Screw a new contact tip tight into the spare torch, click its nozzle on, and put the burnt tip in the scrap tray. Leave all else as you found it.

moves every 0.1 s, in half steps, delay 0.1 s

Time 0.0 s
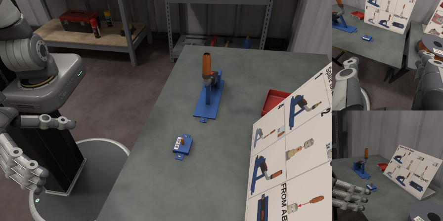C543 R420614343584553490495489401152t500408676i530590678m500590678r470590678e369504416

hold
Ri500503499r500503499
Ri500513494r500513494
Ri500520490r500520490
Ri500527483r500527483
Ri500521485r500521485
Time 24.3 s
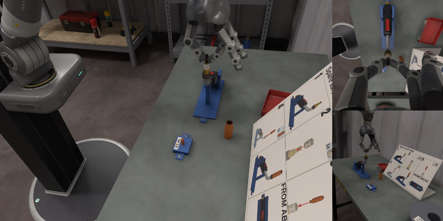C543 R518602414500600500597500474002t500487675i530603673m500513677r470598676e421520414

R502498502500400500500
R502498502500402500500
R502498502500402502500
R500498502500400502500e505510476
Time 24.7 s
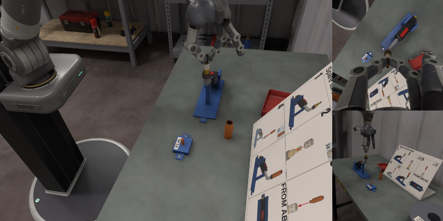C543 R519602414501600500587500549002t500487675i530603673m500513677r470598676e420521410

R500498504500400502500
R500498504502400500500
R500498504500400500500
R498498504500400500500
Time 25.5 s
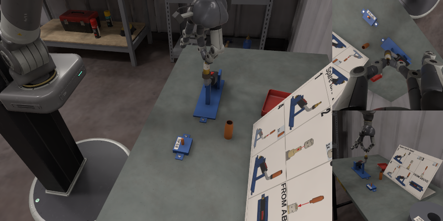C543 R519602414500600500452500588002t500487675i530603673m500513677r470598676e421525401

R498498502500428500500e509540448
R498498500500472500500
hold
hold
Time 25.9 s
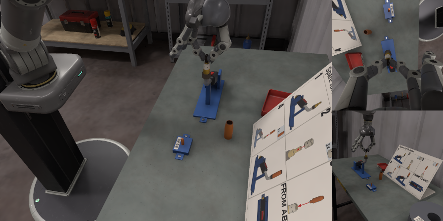C543 R519602414500600500414500552002t500487675i530603673m500513677r470598676e423533391

R498498500500498500500t500523488i500503498m500464479
R498498500500496500500t500506498i500501499m500490497
R498498500500508500500t500499500i500501500m500501500
R498498500500526500500t500498500m500502500
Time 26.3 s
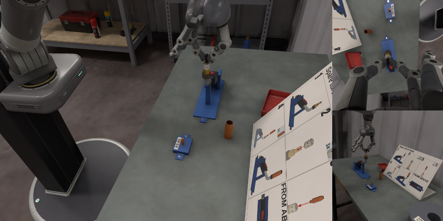C543 R519601414500600500413500550003t500486675i530601674m500513678r470598676e423533391

R498500500500560500500t500497499m500503499e492474530
R498502500498590500500t500495499i500504498m500504499r500503498e488452561
R498498502498602500500t500494500i500512492m500505500r500514491e490454568
R500496500500602498500i500515489m500503501r500520487
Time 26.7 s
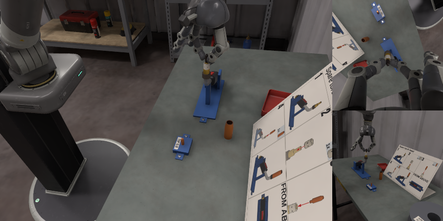C543 R519602414499600500443500582011t500482675i530604673m500517677r470598675e422527398

R502498498500600498500i500511492
R500500498500600500500i500506495r500513490
R500500502500600500500i500505496r500508493
R500500500500600500500i500507494r500506495
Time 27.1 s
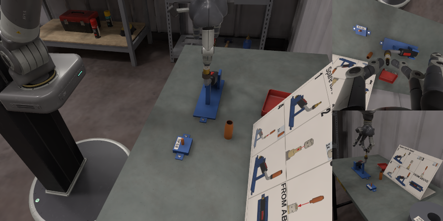C543 R519601414500600500528500596018t500478676i530616664m500520678r470620661e421523406

R498498500500600500500i500508493
R500500500500600500500
R500500500500600500500
R500498500500600500500e497496512
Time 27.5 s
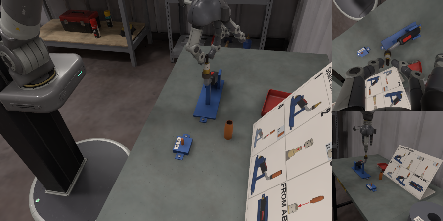C543 R519601414499600500588500548019t500478676i530624657m500520678r470625657e421521411

R500498500500598500500
R500500500500598500500
R500502500500600500500
R498500502500600500500
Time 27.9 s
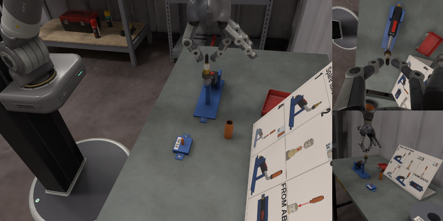C543 R519601414499600500598501483019t500478676i530625657m500520678r470624657e421520413

R498498500500600498500
R500500500498600498500e497496512
R500500500500600500500
R502500500500600500500
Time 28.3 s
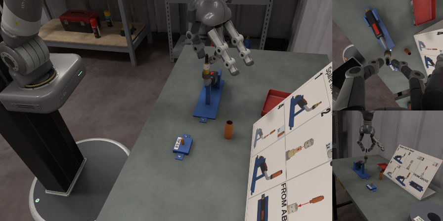C543 R519601414500600500557500418019t500478676i530625657m500520678r470624657e421519417

R500498500500600500500
R500500500500600500500
R500500500500600500500
R500500500500600500500
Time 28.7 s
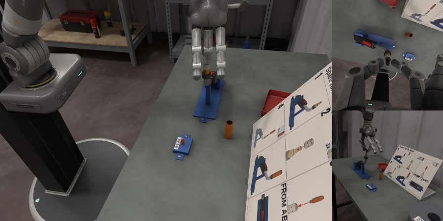C543 R519601414500600500483500402019t500478676i530625657m500520678r470624657e421519421

R498500500500598500500
R500500500500598500500e501498510
R500500500498600500500
R500500498498600500500
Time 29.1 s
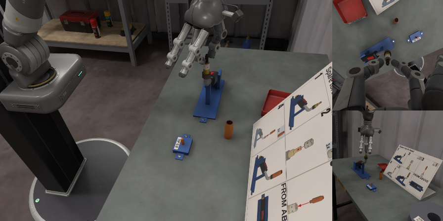C543 R519601415500600501419500442019t500478676i530625657m500520678r470624657e421518424

R500500502500598500500
R500500500500568500500
R500500498500528500500
hold
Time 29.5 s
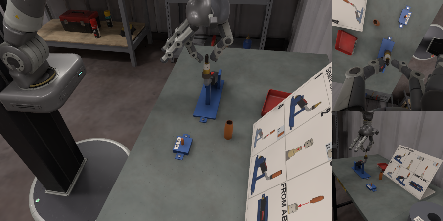C543 R519601414500600500400500506019t500478676i530625657m500520678r470624657e422518428

hold
R500500500500494500500t500501500m500498500
R500500500500492500500t500504500m500495500
R500500500500490500500m500495500
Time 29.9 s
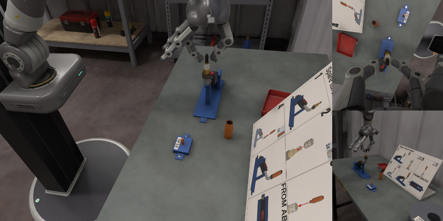C543 R519601414500600500400500507018t500478676i530625657m500519678r470624657e422518428

R500500500500490500500t500504500m500495500
R500500500500492500500t500504500m500494500
R500500500500486500500t500504500m500494500
R500500500500452500500t500504500m500500499
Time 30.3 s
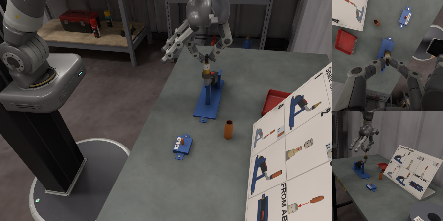C543 R519601414500600500400500499008t500483676i530625657m500514679r470624657e422518427

R500500500500416500500t500506497i500499501m500488494r500499501
R500500500500402500500t500519491i500493505m500467482r500495504e497502478
R500500500500400500500t500531482i500493506m500451467r500493506
R500498500500400500500t500533480i500492506m500449462r500492506
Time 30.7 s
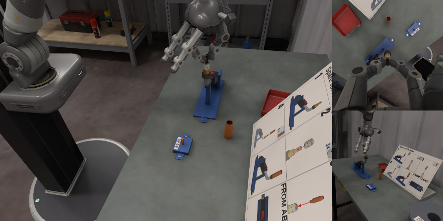C543 R519602414500600500420500440003t500485675i530621660m500512678r470621660e421518423

R502498502500400500500t500534480i500492506r500492506
R502496500502402500500t500533480i500492506r500492506
R500496500502402500500i500492505r500492505
R500496502500400498500i500492505r500492505
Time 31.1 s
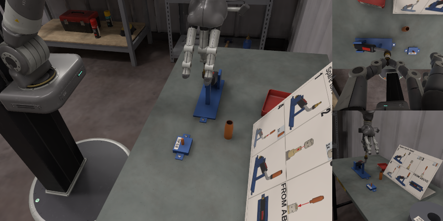C543 R519602414499600500485500401002t500486675i530612667m500511677r470612667e421519420

R500496502500400498500i500492505r500492505
R500496502502402500500i500492505r500492505e499504478
R500496502502402502500i500492504r500492505
R500496502500400500500i500493503r500494503
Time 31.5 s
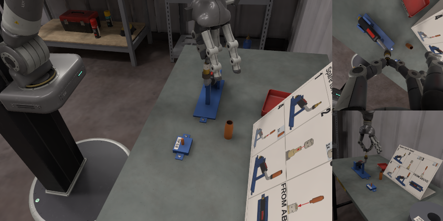C543 R519602414500600500558500419002t500486675i530602673m500511677r470602673e421519416

R500496502500400500500i500495502r500497501
R500496502502400500500
R500496500502400502500i500498501r500498501e501508478
R500496502500400502500
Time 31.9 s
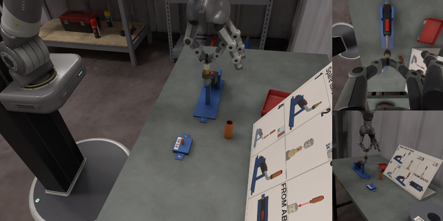C543 R519602414500600500597500474002t500486675i530596675m500511677r470597675e421520414

R500496502500402500500
R498496500500402500500
R500496500500400502500
R500496500500400502500e503510478
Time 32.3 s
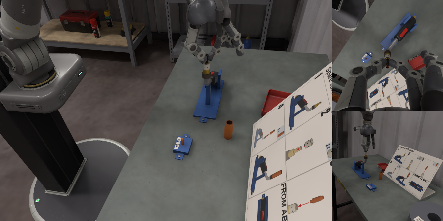C543 R519601414501600500587500549002t500486675i530595676m500511677r470596676e420521410

R498496500500402500500
R498496500500400500500
R500496500500400502500
R500496500500402502500
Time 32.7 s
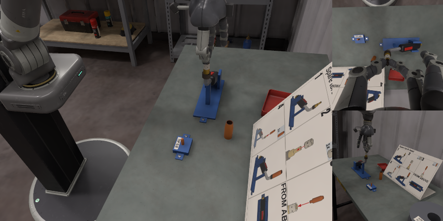C543 R519601414500600500527500596002t500486675i530595676m500511677r470596676e421523406

R500496500500402500500
R498498500500400500500e502516468
R500498500498398500500e507534442
R500498500500398500500e512548431
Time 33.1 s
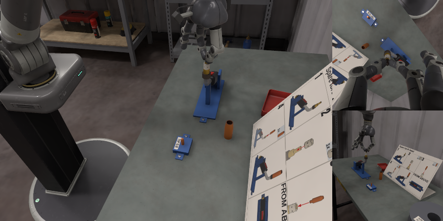C543 R519601415499600500444500583002t500486675i530595676m500511677r470596676e422528397

R500496500500430500500e509540450
R500496500500472500500
hold
hold
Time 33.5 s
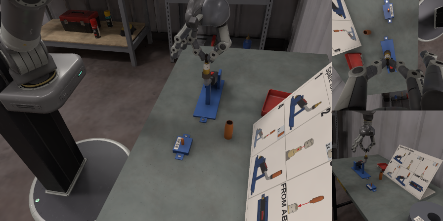C543 R519601414499600500414499552002t500486675i530595676m500511677r470596676e423533390

R500496500500498498500t500530482m500453468r500499500
Rt500514494m500476489
R500496500500508500500t500499500m500499500r500501500
R500498500500526500500t500498500m500501500r500501500
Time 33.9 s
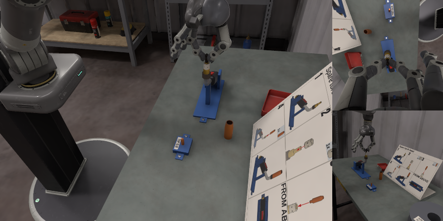C543 R519601414500600500414500550003t500485675i530595676m500512678r470595676e423533390

R500500500498560500500t500497499m500502499e492472534
R500500500498590500500t500497499m500503499e488452565
R500498502500598500500t500495500i500511494m500505499r500511494e490456568
R500498500500598500500t500495501i500517491m500505500r500516491
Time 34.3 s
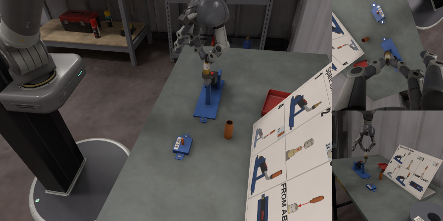C543 R519601415500600500443500582010t500482674i530595676m500515678r470596676e422527398

R500500496500598500500i500517490r500516490
R498500498500598500500t500499501i500515490r500514490
R498500502500600500500i500513490r500513490
R500500502500600500500i500510492r500510492
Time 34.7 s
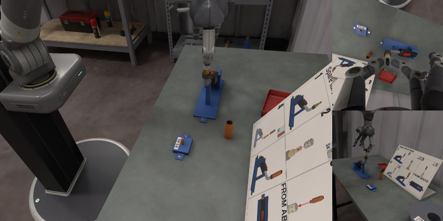C543 R519601414499600500526500597018t500478675i530616664m500520678r470616664e421523406

R500500500498600500500i500506495r500506495
R500500500498600500500r500503497e497494512
R500500500500600498500i500502499
R500500498500598498500
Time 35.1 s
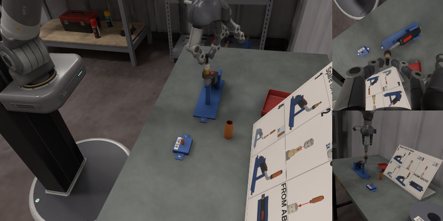C543 R519601415499600500581501558018t500478676i530624658m500520678r470623658e421521409

R498498500500600500500
R500498502500600500500
R500500500500600500500
R500500500500600500500
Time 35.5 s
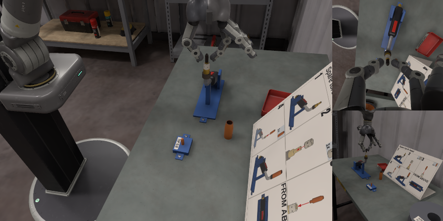C543 R519601414500600500599500484018t500478676i530625657m500520678r470624657e421520413

R500498500500600500500e499498510
R500498500500598498500
R500500500500598498500
R500500502500600500500
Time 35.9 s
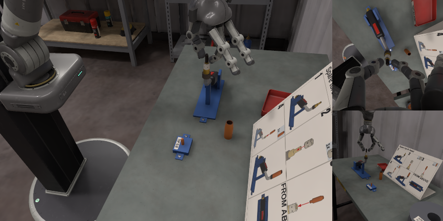C543 R519601414500600500559500419018t500478676i530625657m500520678r470624657e421519416

R500500502500600500500
R500500498500600500500
R498500498500600500500
R500500500500600500500
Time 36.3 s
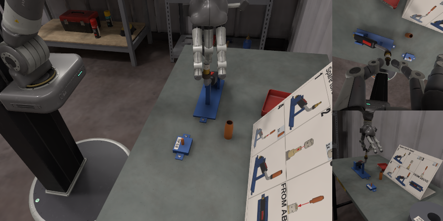C543 R519601414500600500475500403018t500478676i530625657m500520678r470624657e421518422

R500500502500600500500e501500510
R500500500500600500500
R500500498498600500500
R500500500498600500500
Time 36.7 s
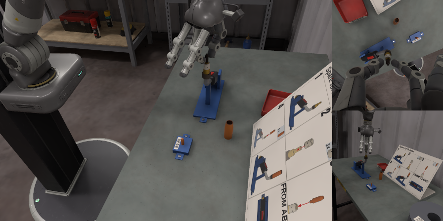C543 R519601414500600500419500441018t500478676i530625657m500520678r470624657e421518424

R500500502500598500500
R500500500500572500500
R500500498500530500500
R500500500500506500500
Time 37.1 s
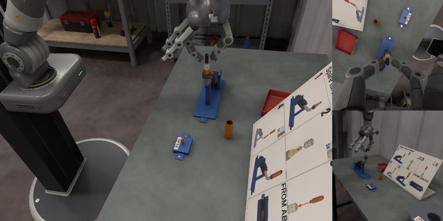C543 R519601415500600500400500508018t500478676i530625657m500520678r470624657e422518428

hold
hold
R500500500500496500500t500505500m500496500
R500500500500492500500
